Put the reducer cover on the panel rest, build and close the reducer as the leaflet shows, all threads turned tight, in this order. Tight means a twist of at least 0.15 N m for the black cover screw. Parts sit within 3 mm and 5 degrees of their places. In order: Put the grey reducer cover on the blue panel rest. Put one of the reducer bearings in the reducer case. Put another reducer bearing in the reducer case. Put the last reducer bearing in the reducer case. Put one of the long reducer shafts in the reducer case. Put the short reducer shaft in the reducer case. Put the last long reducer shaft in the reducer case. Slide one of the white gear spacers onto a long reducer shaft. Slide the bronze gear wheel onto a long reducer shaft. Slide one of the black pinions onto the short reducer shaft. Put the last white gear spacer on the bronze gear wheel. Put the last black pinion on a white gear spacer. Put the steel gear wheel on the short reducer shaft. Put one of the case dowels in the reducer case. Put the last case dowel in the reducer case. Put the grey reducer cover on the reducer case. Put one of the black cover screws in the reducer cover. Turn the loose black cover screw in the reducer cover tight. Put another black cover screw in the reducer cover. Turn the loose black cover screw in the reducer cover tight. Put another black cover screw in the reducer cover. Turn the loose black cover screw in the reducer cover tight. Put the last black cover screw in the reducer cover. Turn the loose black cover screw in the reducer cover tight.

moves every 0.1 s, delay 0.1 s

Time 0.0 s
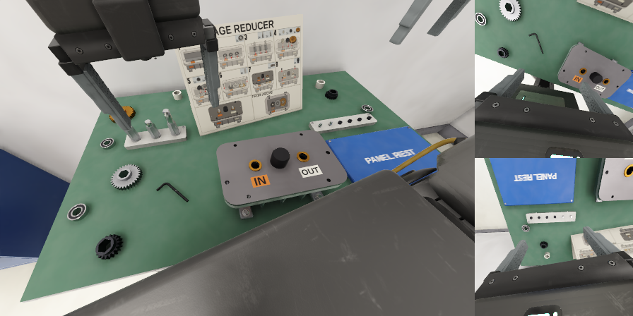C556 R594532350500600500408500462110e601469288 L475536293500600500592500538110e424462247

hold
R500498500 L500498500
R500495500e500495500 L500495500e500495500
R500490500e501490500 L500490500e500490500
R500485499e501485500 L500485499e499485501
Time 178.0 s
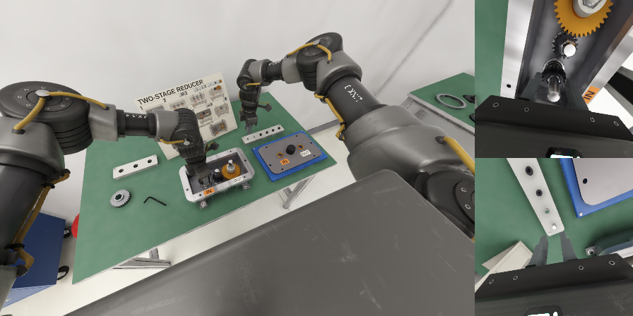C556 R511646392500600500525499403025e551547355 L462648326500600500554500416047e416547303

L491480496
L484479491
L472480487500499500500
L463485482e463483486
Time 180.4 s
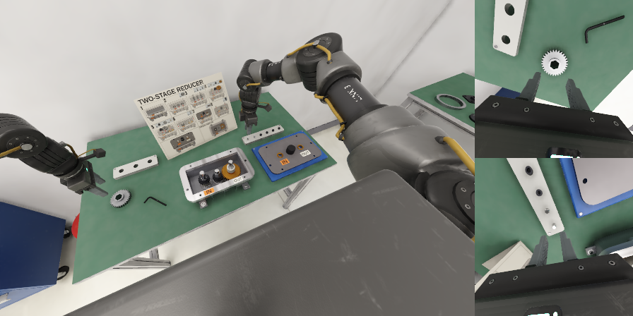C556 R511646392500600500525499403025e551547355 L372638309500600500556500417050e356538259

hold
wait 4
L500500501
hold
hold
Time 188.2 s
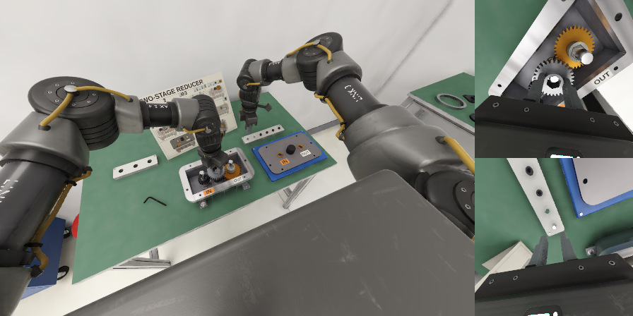C556 R511646392500600500525499403025e551547354 L476642332500600500581500442035e428546304

L500503500
L500501499
hold
hold
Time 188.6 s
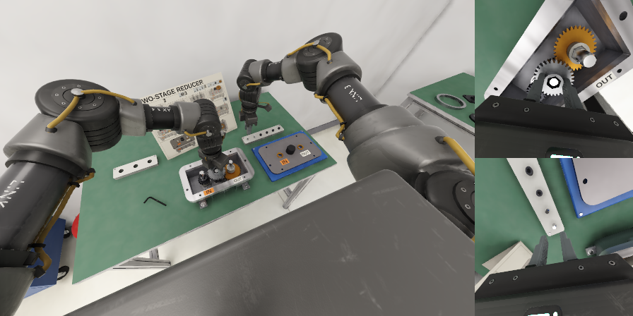C556 R511646392500600500525499403025e550547355 L476645332501600500581500442035e429547304

hold
L499500499
L499502499
L499506499
L500507500
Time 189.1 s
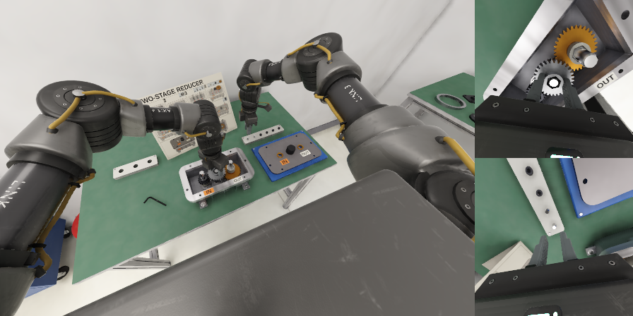C556 R511646392500600500525499403025e550547355 L476646332501600500581500442035e429548304

L500507500
L499504499
L499501499
hold
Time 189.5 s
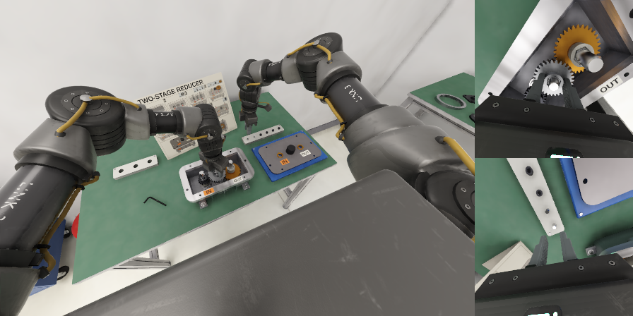C556 R511646392500600500525499403025e550547354 L476649332500600500581500442035e430550304

hold
L499500499500500500512
hold
hold
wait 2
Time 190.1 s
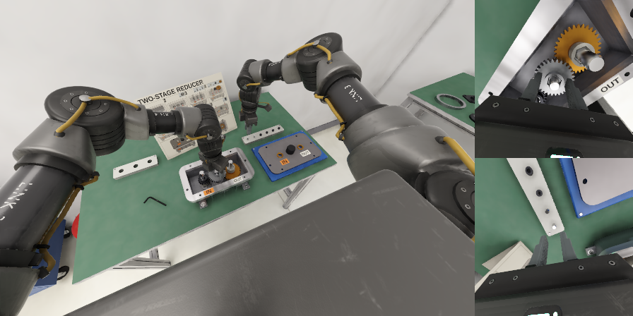C556 R511646392500600500525499403025e550547355 L476649332501600500581500442047e429551305

L501500500
hold
hold
hold
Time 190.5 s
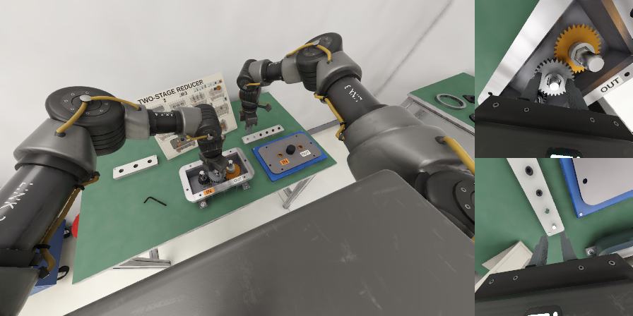C556 R511646392500600500525499403025e551547355 L476649332500600500581500442047e429551305

L500496500
L500492500
L500484500
L499478499
L494472499
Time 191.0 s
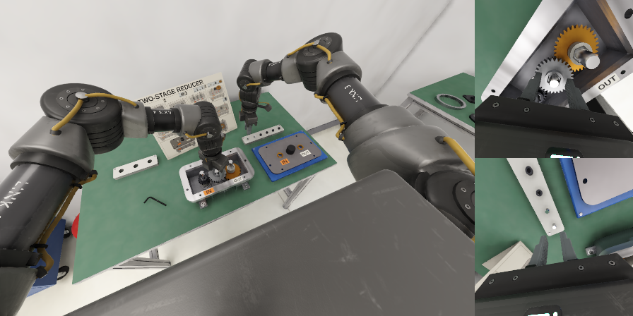C556 R511646392500600500525499403025e551547355 L476646332501600500581500442047e429548305

L488470497
L478471494
L467475491e466476492
L455482489
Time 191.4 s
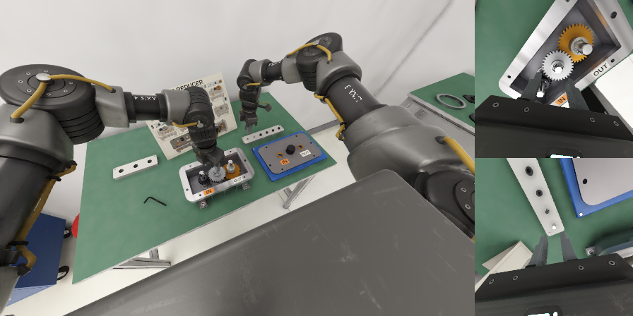C556 R511646392500600500525499403025e550547355 L471634331500600500581500442047e422540303

L445487487
L438491484
L434493483
L434494481e444490471
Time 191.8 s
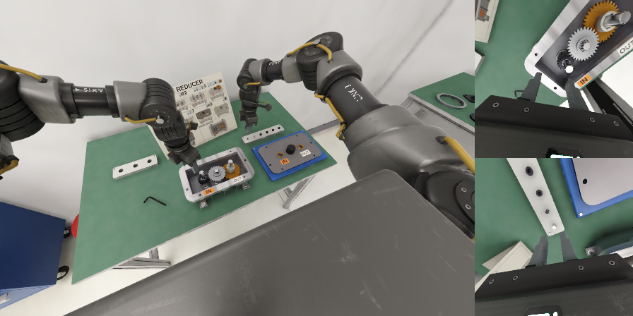C556 R511645392500600500525499403025e551547355 L450628326501600501581500442047e402533297

L435494479e447488467
L437494475
L439494471
L441494467
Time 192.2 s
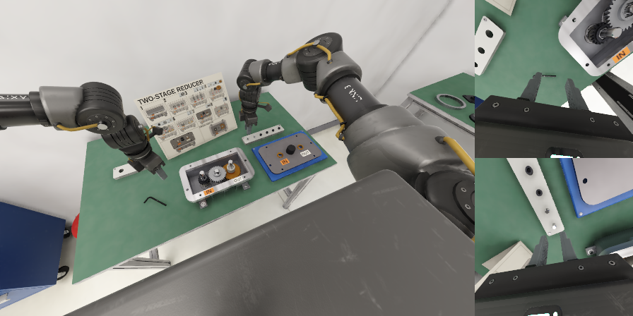C556 R511646392500600500525499403025e551547355 L424626317501600500581500442047e379530284

L443494463e457494452
L445494458e459494447
L447493458e462496443
L449494458e466500442
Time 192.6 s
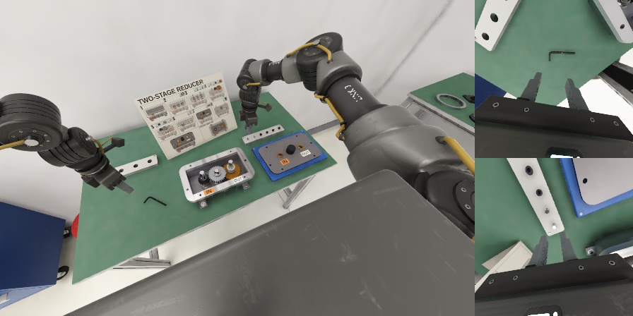C556 R511646392500600500525499403025e551547355 L400623303501600500581500442047e361528264

L452495461e472500443
L460496468
L469497474
L479497483
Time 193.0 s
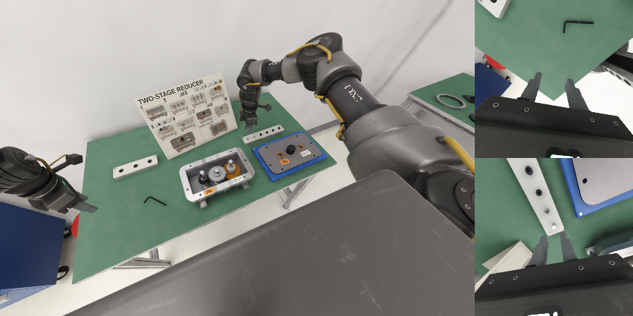C556 R511646392501600500525499403025e551547355 L381621287501600500581499442047e349528241

L487498489
L493499495
hold
hold
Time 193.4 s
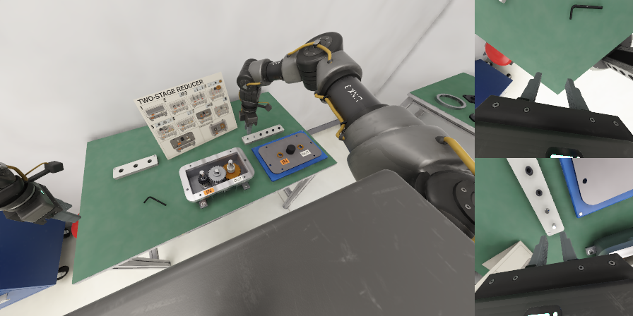C556 R511646392500600500525499403025e551547355 L374620281501600500581500442047e346529232

hold
hold
hold
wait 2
R501505500
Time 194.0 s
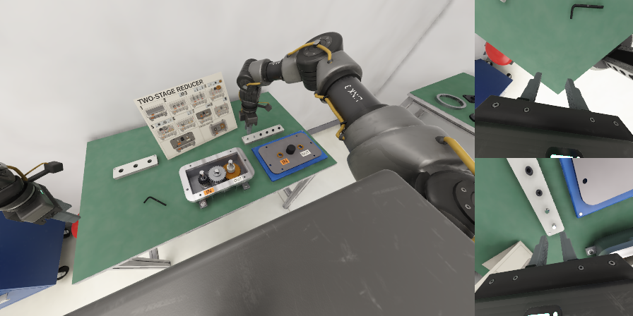C556 R511646392500600500525499403025e551547355 L374620281501600500581500442047e346529232

R502511499
R502520499501499500500
R502525500
R502527499e495516499
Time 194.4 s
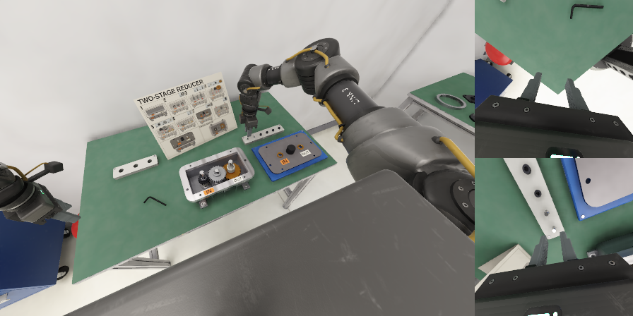C556 R512651392501600500525500403025e551550355 L374620281501600500581500442047e346529232

R501523500e494514499
R500516500e495510499
R500511500
hold
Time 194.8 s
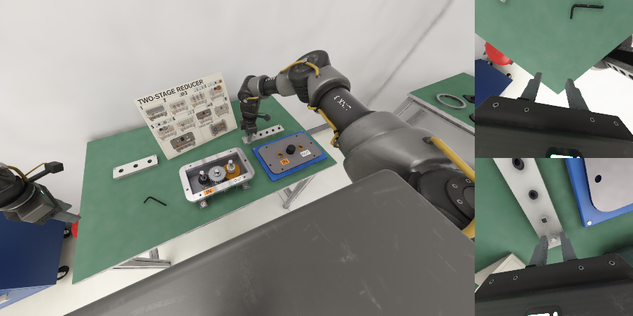C556 R512660392501600500525500403025e548556354 L374621281501600500581500442047e346529232

hold
hold
R500500500500500500475
hold
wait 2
